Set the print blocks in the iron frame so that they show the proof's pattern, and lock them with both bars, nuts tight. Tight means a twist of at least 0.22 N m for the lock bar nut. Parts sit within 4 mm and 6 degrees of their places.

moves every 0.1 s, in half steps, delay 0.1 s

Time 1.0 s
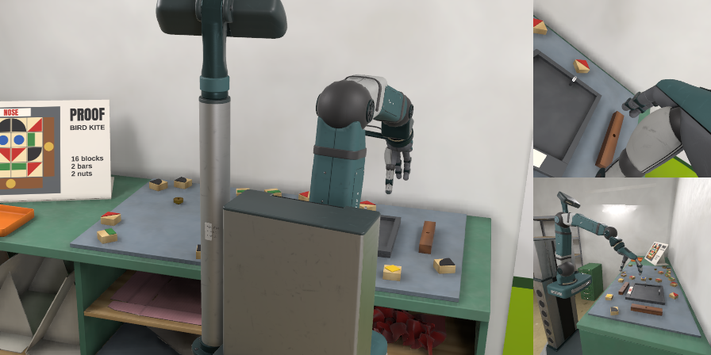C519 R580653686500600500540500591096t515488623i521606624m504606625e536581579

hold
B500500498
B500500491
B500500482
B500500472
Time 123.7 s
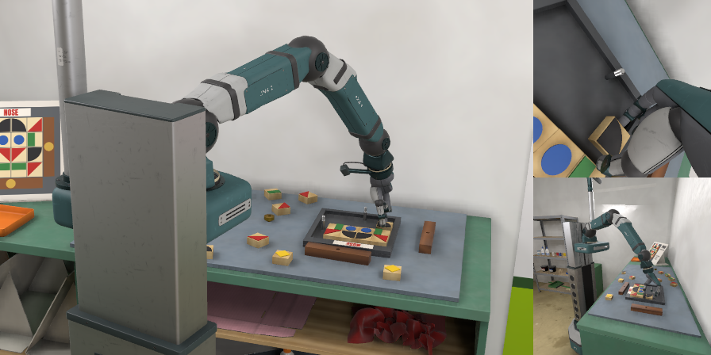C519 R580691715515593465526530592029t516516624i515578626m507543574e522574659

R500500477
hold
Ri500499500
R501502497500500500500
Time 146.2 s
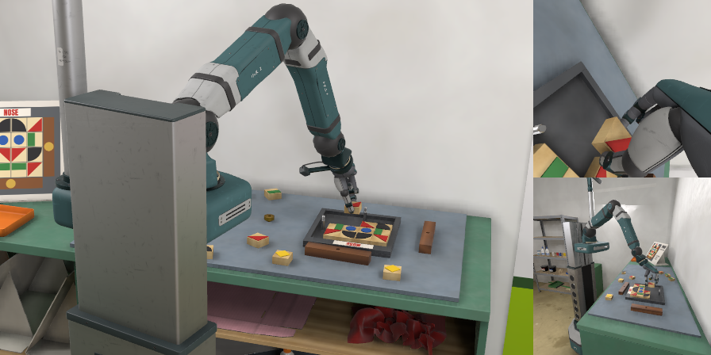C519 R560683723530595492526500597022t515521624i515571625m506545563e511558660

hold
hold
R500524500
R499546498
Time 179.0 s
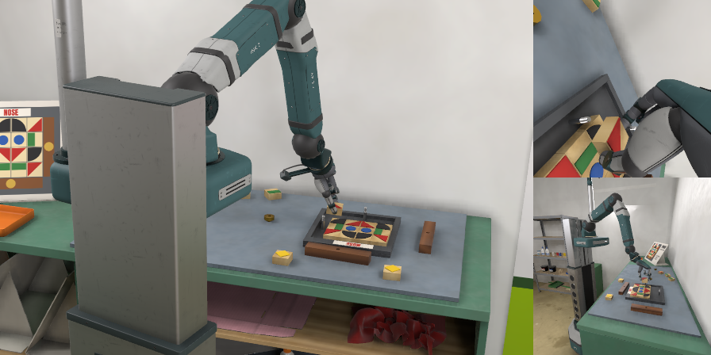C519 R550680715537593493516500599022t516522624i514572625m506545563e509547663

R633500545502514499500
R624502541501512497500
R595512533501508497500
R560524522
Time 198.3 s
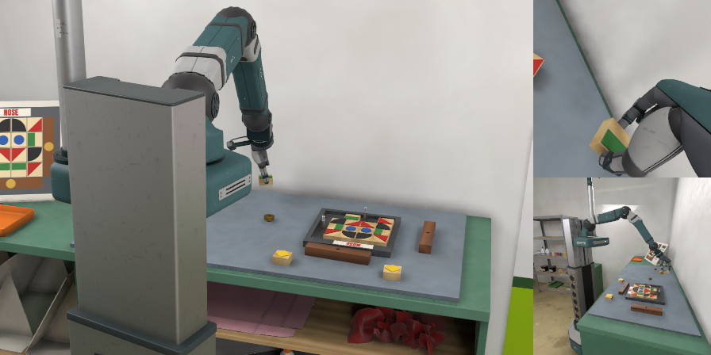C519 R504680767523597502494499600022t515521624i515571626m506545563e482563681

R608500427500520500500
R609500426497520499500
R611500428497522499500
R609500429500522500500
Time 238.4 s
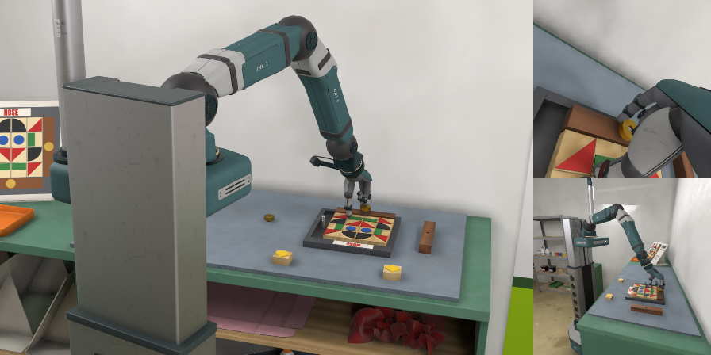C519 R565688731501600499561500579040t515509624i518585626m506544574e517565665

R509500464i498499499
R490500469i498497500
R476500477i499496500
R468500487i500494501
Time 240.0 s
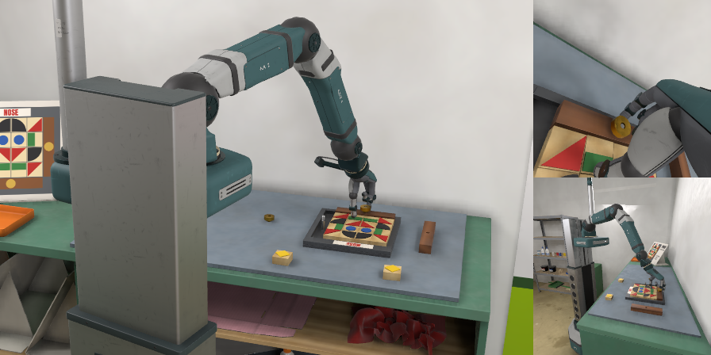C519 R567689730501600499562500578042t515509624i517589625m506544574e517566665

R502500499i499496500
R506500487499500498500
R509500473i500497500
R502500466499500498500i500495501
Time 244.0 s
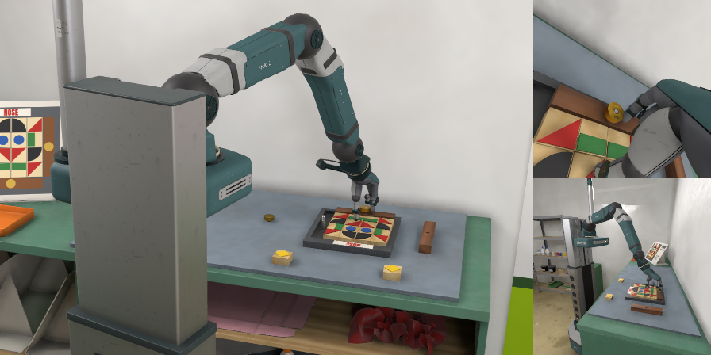C519 R568688724503600498562499578041t515509624i514585625m506544574e519563663

R465500505502500503500
R468500517
R479500531502498503500i502500501
R494502536i501503501
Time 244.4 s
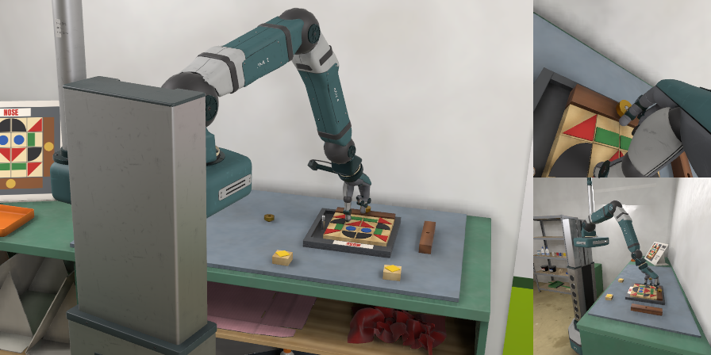C519 R561688723501600500562499578038t515509624i515580625m506544574e517561663

R510500536i501506501
R524502528i500509500
R535500516499500498500i499513500
R539500499i498514500
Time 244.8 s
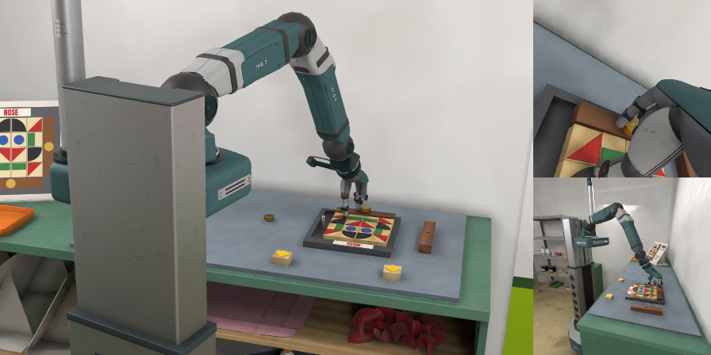C519 R561688730500600500562500579035t515509624i518575626m506544574e516564665

R537500480498502497500i497512499
R527500467i498505499
R507498465i498501499
R490500469499500498500i499497500
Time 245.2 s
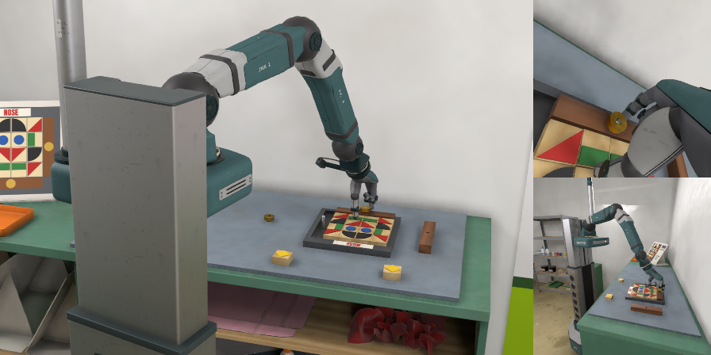C519 R568688728502600499562500578043t515509624i516590625m506544574e518565664

R478502476i499495500
R470500486501500502500i501492501
R466500502502500503500i502493501
R467500518i503492501
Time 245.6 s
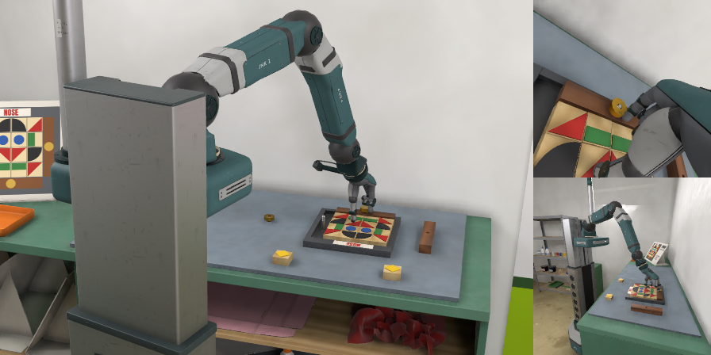C519 R565688722503600499562499578042t515509624i513589625m506544574e518561663

R476500533502498503500
R490500541
R510502536i501504500
R524502528i500508500
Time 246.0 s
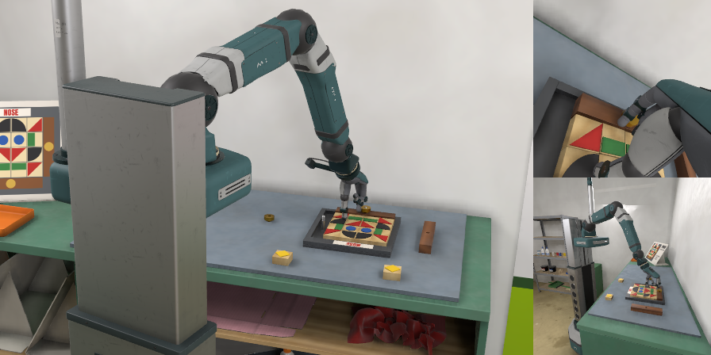C519 R560688727501600500562499578036t515509624i516576625m506544574e516562665

R534500514499500498500i499513501
R539500499i498517501
R538500477498502497500i497521500
R529502456i495523499
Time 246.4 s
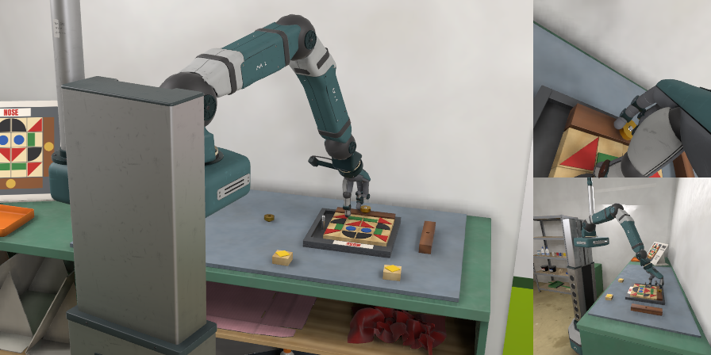C519 R563688731501600499561500579033t515509624i520571625m506544574e516565665

R510502444i492522498
R497500445i490516498
R527500464499506498500i488507498
R561498488i487498499
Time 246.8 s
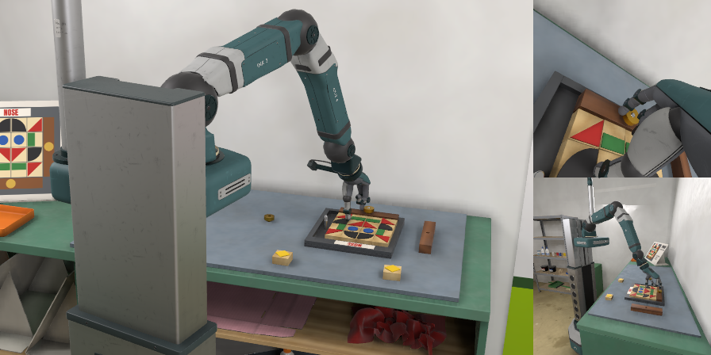C519 R562689724503600498560500580046t515509624i523597625m506544574e517561664

R564498520500506500500i485494500
R545500536502506503500i485496499
R522500510i488500498
R506500471i490506498
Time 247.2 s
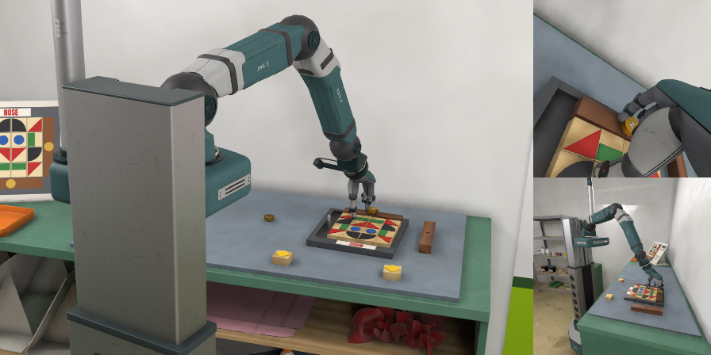C519 R566689729503600497560501580039t515509624i517582626m506544574e518565664

R488498446
R486498443i493502499
R520496460i494492500
R553492484501504497500i495482501
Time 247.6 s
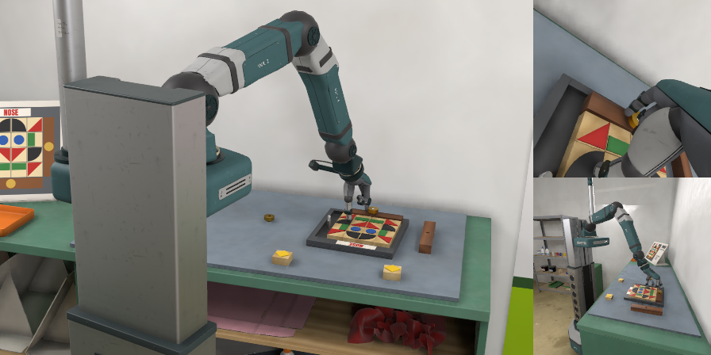C519 R563689725502600498560500580049t515509624i514602623m506544574e517562664

R555494513502506499500i493478501
R541498536504506502500i492480500
R526498527i493488499
R519498507
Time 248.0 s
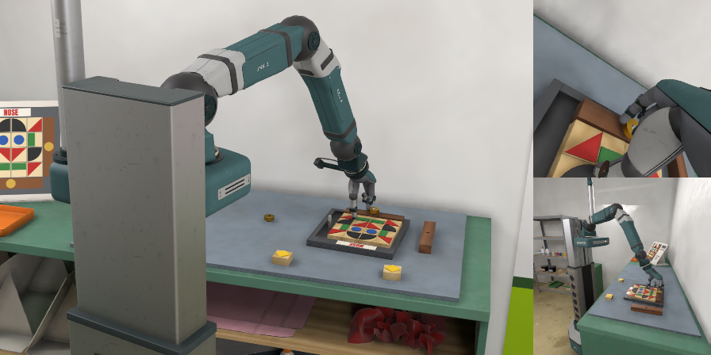C519 R567689729503600497560501580037t515509624i514579625m506544574e518566664

R511498495503504501500i496503499
Ri495506500
R510498496i495508500
Ri496510500
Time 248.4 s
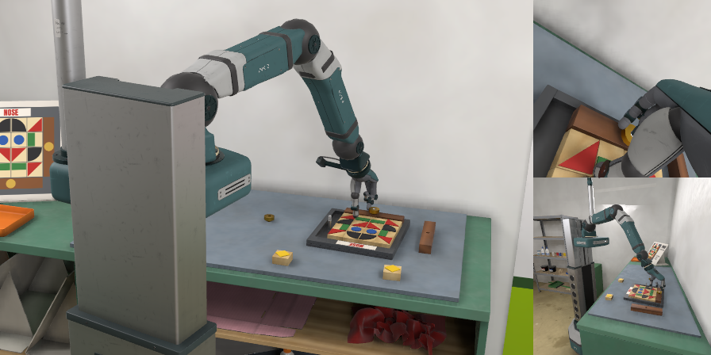C519 R568689731502600498561500579035t515509624i514574624m506544574e518567665

Ri496511500
R509500495i497508499
Ri501502500
R500500500i502499500
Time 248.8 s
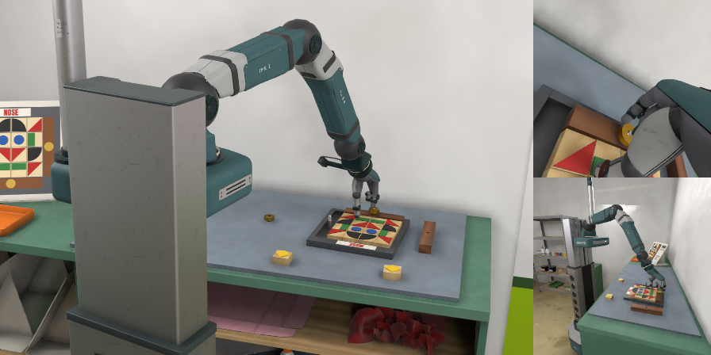C519 R569688730502600499562500579040t515509624i512586625m506544574e518567664

Ri503498501
hold
R503500493i501499500
R513500471500504500500
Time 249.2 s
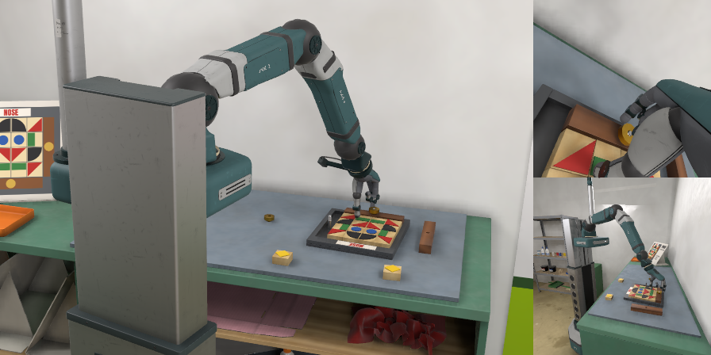C519 R569688730502600499562500578040t515509624i515585626m506544574e518567664

R516498450499506498500
R497500441
R485500441500504500500i496491500
R516500457498504501500i494483501
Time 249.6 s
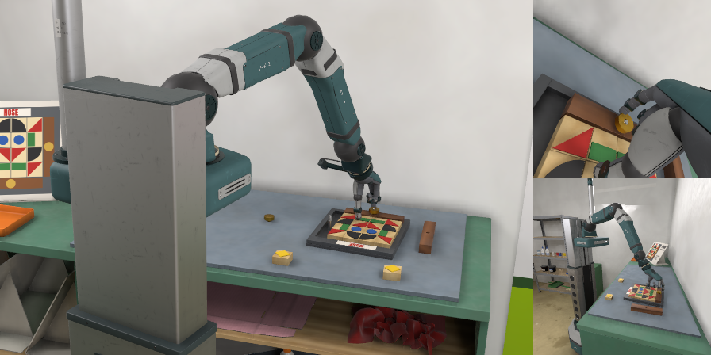C519 R569688725503600498563499578047t515509624i522598624m506544574e519564663

R550500479497506499500i492472503
R551500511500506500500i490467502
R531502532502506503500i490469500
R509502530503504505500i496475498
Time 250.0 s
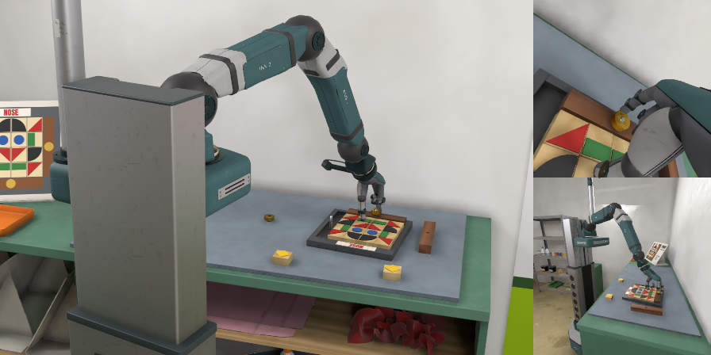C519 R573688725504600498563499577044t515509624i518592625m506544574e521565662

R497500514i499484498
R495500503i500490499
R496500500500500500500i500493499
Ri500494500
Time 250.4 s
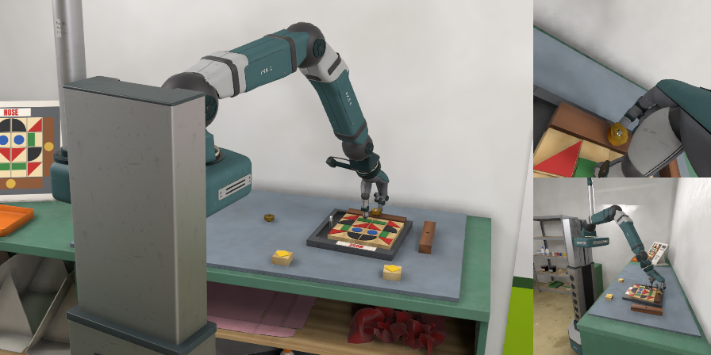C519 R575688729502600499565500576036t515509624i514576625m506544574e520568663

R495500499i500496500
Ri500498500
Ri500499500
R501500497i501500500
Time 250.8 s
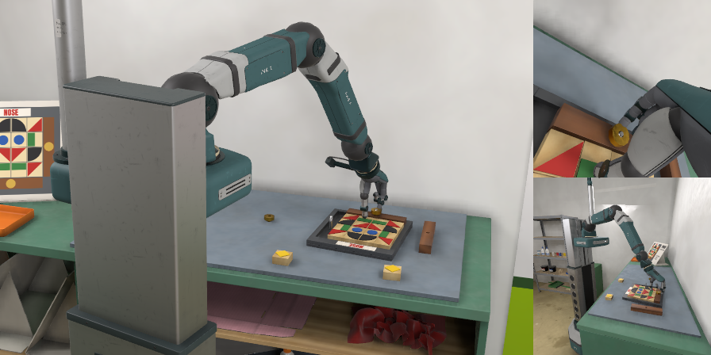C519 R574688729502600499564499576036t515509624i513577625m506544574e520568663

Ri501501500
Ri501502500
Ri501503500
Ri501503500
R500496500i500504500
R505474501503504501500
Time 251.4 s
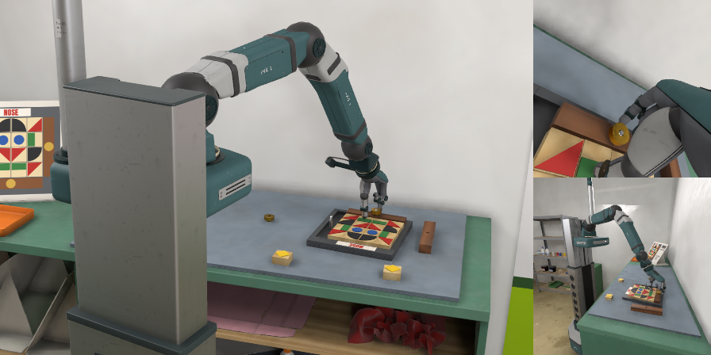C519 R574688729502600499564500576038t515509624i515581625m506544574e520568663

R513452499507510503500t500506500i500496500
R530456488516524504500t500505500
R546478479527538507500t500505500
R556494473534546510500t500501500i500499500
